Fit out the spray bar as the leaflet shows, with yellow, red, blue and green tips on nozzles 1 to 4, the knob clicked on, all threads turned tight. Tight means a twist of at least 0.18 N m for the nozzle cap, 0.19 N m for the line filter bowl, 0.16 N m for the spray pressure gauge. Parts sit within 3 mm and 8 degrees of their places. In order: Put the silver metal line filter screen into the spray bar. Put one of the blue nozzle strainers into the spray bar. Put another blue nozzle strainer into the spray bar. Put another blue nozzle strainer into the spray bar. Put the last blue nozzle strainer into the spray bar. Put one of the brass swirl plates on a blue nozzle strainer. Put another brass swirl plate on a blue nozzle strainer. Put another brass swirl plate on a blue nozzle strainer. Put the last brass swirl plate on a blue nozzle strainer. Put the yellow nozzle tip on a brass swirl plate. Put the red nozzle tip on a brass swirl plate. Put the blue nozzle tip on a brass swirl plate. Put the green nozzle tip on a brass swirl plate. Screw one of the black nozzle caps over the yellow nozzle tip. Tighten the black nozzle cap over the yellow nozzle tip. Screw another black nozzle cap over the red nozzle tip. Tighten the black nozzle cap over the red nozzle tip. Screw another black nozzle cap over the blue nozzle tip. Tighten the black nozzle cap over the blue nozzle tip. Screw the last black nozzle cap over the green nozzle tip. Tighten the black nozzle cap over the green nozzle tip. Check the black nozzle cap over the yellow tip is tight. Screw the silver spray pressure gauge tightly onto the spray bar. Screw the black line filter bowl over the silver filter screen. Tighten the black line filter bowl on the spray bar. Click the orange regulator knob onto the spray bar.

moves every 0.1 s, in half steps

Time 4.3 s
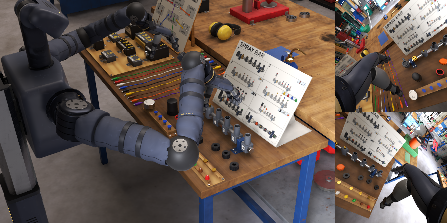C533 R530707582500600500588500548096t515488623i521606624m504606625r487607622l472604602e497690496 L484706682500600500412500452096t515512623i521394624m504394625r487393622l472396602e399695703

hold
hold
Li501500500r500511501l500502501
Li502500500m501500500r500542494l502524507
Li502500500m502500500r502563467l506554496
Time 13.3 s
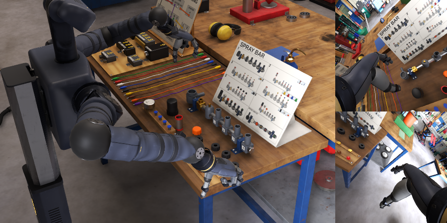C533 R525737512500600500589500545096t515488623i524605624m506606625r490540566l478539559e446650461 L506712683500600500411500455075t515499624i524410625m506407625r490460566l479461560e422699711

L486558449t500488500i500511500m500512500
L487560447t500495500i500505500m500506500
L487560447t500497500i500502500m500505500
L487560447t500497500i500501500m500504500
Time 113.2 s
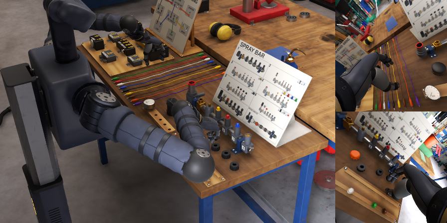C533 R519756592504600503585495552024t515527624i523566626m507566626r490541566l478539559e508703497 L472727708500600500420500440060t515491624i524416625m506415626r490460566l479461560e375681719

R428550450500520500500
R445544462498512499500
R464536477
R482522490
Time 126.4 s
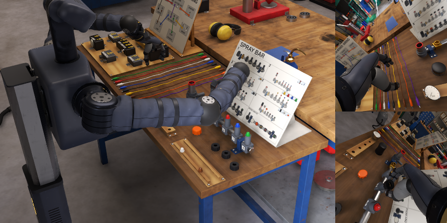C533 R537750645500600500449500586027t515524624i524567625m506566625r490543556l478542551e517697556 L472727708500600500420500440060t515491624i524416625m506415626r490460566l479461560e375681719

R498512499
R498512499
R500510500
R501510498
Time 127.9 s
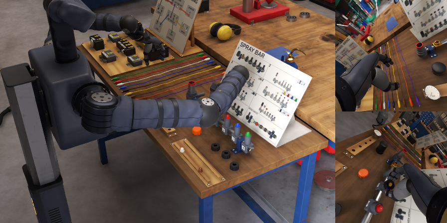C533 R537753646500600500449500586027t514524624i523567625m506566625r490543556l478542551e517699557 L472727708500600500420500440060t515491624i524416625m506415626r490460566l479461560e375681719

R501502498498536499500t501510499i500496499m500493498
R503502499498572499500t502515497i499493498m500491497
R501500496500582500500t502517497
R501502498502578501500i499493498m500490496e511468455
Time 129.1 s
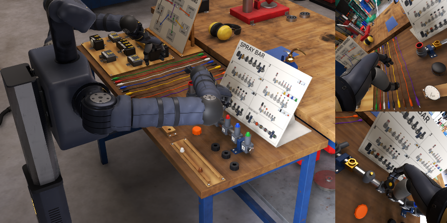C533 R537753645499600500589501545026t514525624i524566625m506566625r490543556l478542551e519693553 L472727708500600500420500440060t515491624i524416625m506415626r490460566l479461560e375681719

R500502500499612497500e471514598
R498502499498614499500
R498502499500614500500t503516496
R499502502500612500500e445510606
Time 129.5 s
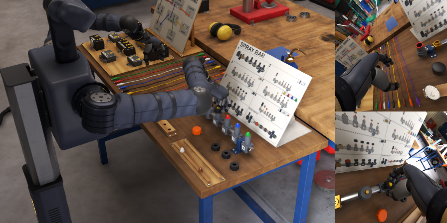C533 R537753645500600501593500464026t514525624i524566625m506565625r490543556l478542551e511697573 L472727708500600500420500440060t515491624i524416625m506415626r490460566l479461560e375681719

R497502501497594501500t502510498i499496499m500494498
R499500502497548501500t500502500i500499500m500499500
R502500501498492499500t500499500i500501500m500501500e504492495
R502500501500438500500t500498500i500503500m500502500e537486447
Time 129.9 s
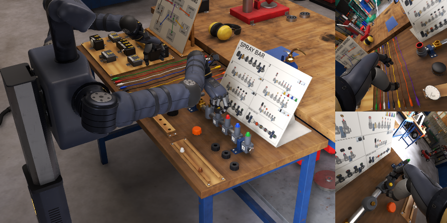C533 R537753645500600500574500433028t514523624i524566625m506567625r490543556l478542551e505697583 L472727708500600500420500440060t515491624i524416625m506415626r490460566l479461560e375681719

R502502501500402500500t501498500m500502500
R501502498499390502500
R499498497499388502500e545480401
R498498499502386501500
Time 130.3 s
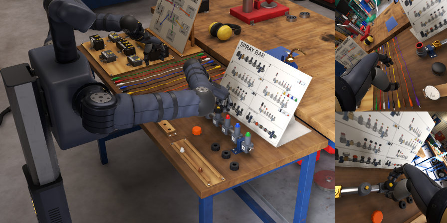C533 R538753646500600500600500503033t515521624i524569625m506568625r490543556l478542551e516694564 L472727708500600500420500440060t515491624i524416625m506415626r490460566l479461560e375681719

R498500499502386501500e527486408
R498498499500390500500t500501500i500502500m500502500r500499502l500499501
R500496500502396501500r500497503l501499504e513480439
R500498500501410503500t500501500m500502500r500498506l501497504
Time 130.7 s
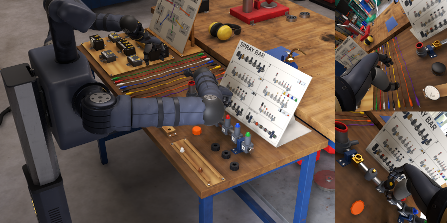C533 R537753645500600499573501568034t515521624i524570625m506570625r490542557l478541552e520690548 L473727708500600500420500440060t515491624i524416625m506415626r490460566l479461560e375681719

R502498501502424501500r500499504l501499505
R501498503502430501500r500500503
R502498501502430501500r500500502l500500503
R503498499502430501500r500500502
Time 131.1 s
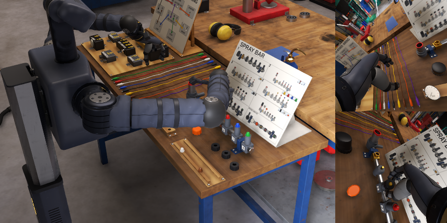C533 R537753645500600499518501598034t515522624i524571625m506571625r490540563l478539558e520691545 L472727708500600500420500440060t515491624i524416625m506415626r490460566l479461560e375681719

R500498500502432501500t500503500i500498500m500497500r500500503l500500502
R499500502502454501500t500505500i500495500m500495500e495516520
Rt500505500m500495500r500500502
R500498500500500500500t500499500i500498500m500495500
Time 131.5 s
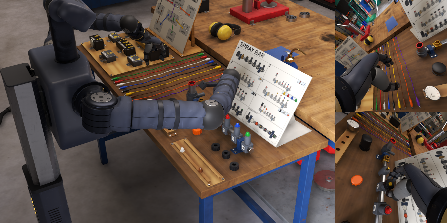C533 R537753646499600500485500599029t515524625i524568625m506567626r490540566l478539559e520695547 L473727708500600500420500440060t515491624i524416625m506415626r490460566l479461560e375681719

R501500498500506500500t500502500m500499500
R501500498498528499500t501510498i499496499m500497498r500500499l501500499
R501500498498554499500t502517496i499493498m500494497r500500497l501500497
R499500497500566500500t502519495i498491498m500491497
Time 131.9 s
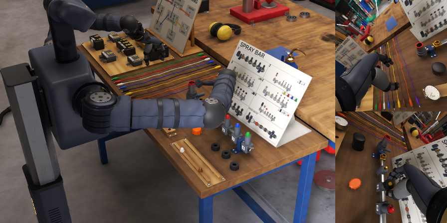C533 R537753645500600499507501600027t515525624i524568625m506567625r490540565l479539558e520692545 L473727708500600500420500440060t515491624i524416625m506415626r490460566l479461560e375681719

R498500499501570498500t502517495r500500497l501500497e503480492
R500500500500572500500i499490498m500491497r500500497
R499500502500572500500r500500497l500500498
R499500502500580500500r500500497l500500498e497496528
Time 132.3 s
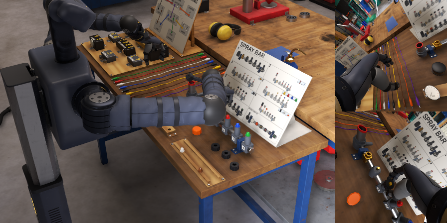C533 R537753645500600500555501583026t514525624i524567626m506566625r490540561l479540555e521689546 L472727708500600500420500440060t515491624i524416625m506415626r490460566l479461560e375681719

R499500502500594500500
R499500502500606500500t503518496i498492498r500501497l500501498
R499500502500612500500e480508584
R499500502498612499500
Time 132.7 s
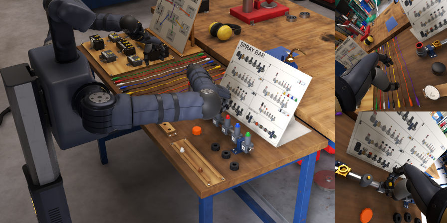C533 R537753645499600501597500523026t514524624i524566625m506565625r490541558l479540553e518690559 L472727708500600500420500440060t515491624i524416625m506415626r490460566l479461560e375681719

R501500503498612499500r499501499l500501499
R501500503498614499500e451516606
R501500503497614501500
R499500502497590501500t503511498i500497499m500496499
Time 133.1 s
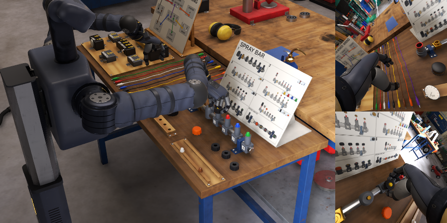C533 R537753645500600501588500453026t512524624i524565625m506565625r490542557l478541552e508694580 L472727708500600500420500440060t515491624i524416625m506415626r490460566l479461560e375681719

Rt501501500i500499500m500499500
R502500501500488500500t501498500i500501500m500501500
R502500501502434501500t501497500i500502500m500502499
R500500500501400503500t502497500i500504500m500503499e553480413
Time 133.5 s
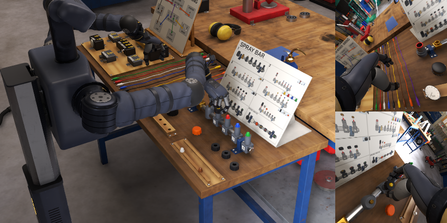C533 R538753646501600500585500447031t512522625i524567625m506568626r490542557l478541552e508694579 L472727708500600500420500440060t515491624i524416625m506415626r490460566l479461560e375681719

R499500497499390502500
R498500499500388500500t500498500
R498502499499388502500e534486402
R498500499499388502500t501501500i500501500m500502500r500500502l500499502
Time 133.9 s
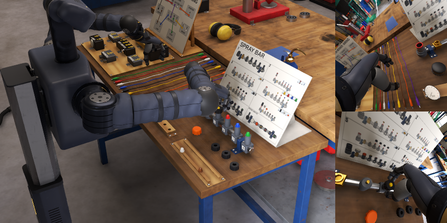C533 R537753646500600500597500526036t513519625i524570626m506570625r490542557l478541552e518691559 L472727708500600500420500440060t515491624i524416625m506415626r490460566l479461560e375681719

R501498498501390503500t502502500r500499506l501497503e518486422
R501500498501398503500t502503500l501498505e512478441
R500500500502414501500r500500503
R499498502502426501500r500500502
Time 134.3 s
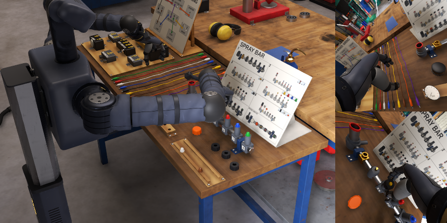C533 R537753645500600499559501581035t514521625i524571626m506572625r490541562l479539556e521687546 L473727708500600500420500440060t515491624i524416625m506415626r490460566l479461560e375681719

R502500501502432501500r500500502l500500502
R504500501502434501500r500500502
R503500499501434503500r500500502l500500502
R500498500501434503500t500502500i500497500m500499501
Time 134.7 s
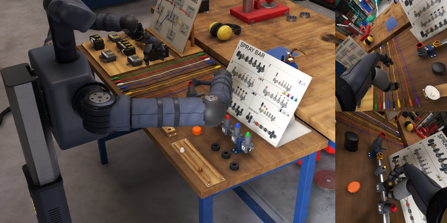C533 R537753645500600499506501600034t515522625i524571626m506572625r490541565l478539559e520691545 L472727708500600500420500440060t515491624i524416625m506415626r490460566l479461560e375681719

R500498500502454501500t500506500i500494500m500496501
R499500502501484498500i500494500m500495500
Rt500501500i500499500m500494500
R500500500500502500500t500500499m500494499
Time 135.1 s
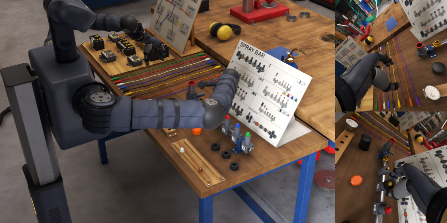C533 R537753646500600500487500599029t515524625i524568626m506567626r490541566l478539559e520694547 L472727708500600500420500440060t515491624i524416625m506415626r490460566l479461560e375681719

Rt500504499i499496499m500499499
Rt501512498i499492498m500497498r500500499l501500499
Rt501516497i499491498m500495498r500500497l501500497
Ri499492498
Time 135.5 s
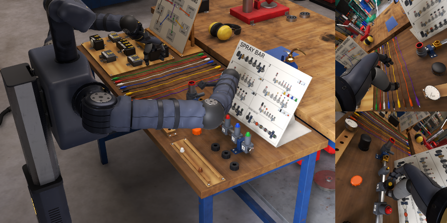C533 R537753646500600500488500599027t515524625i524567626m506566625r490541565l479539559e520694547 L472727708500600500420500440060t515491624i524416625m506415626r490460566l479461560e375681719

R501500498500510500500r500500497l501500497
R501500498500536500500r500500497
R501500498498558499500l501501498
R501500498500568500500r500500497l500500498e504476489
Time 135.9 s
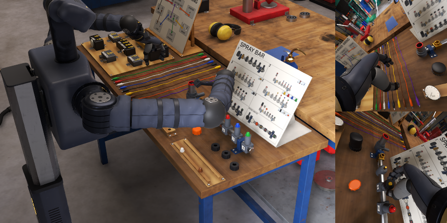C533 R537753645500600499511501599026t514525625i524567626m506566625r490540561l479539555e520690545 L472727708500600500420500440060t515491624i524416625m506415626r490460566l479461560e375681719

R500500500500570500500i499491498m500494498l500500498
R500500500500570500500t503516496m500493498r500501497l500500498
R500502500500572500500t503519495i498489497m499492497l500501498
R500500500500584500500r500501498
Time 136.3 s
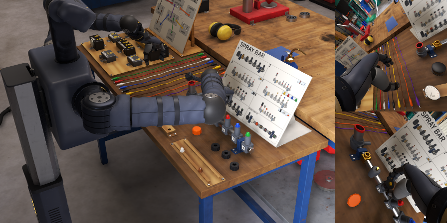C533 R537753645499600500559501581026t514526625i525567626m506566625r490541558l479540552e521688546 L472727708500600500420500440060t515491624i524416625m506415626r490460566l479461560e375681719

R499500502500598500500r500501498l500501499e491506558
R501500503501606498500m500492497l500501499
R502500501501610498500e477510592
R502500501500612500500
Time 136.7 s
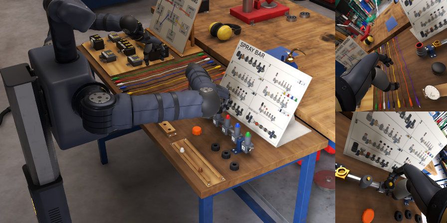C533 R537753645500600501598500518026t514525625i524566626m506566625r490542556l478541551e517690561 L472727708500600500420500440060t515491624i524416625m506415626r490460566l479461560e375681719

R502500501498614499500
R502500501497614501500t505519494r499501500l500501500e448516607
R502500501499612502500t505518496i498492498m500494498
R502500501500576500500t502508498i499496499m500497499r500501500
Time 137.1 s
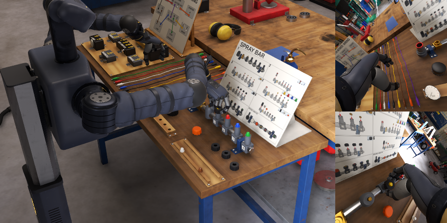C533 R537753645500600501579500439026t513525624i524565625m506565625r490543556l478542551e507694581 L472727708500600500420500440060t515491624i524416625m506415626r490460566l479461560e375681719

R500500500498526499500t501500500i500501500m500501500r501499500l500499500
R502500501500470500500t500498500i500502500m500502500
R502500501501420503500t501497500i500503500m500503500
R503500499499394502500t500496500i500504500m500503500e554476411
